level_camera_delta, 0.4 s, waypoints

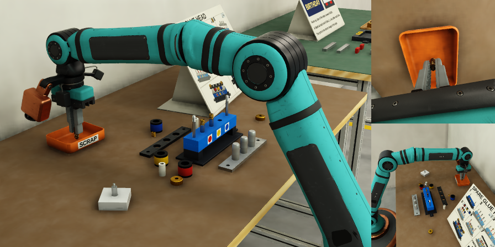R -300 532 1245, 0 100 0, 85 0 -53, 10. Camera 573, 0 39 92, 100 1 0

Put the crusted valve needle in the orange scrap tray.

R500505500500500500490
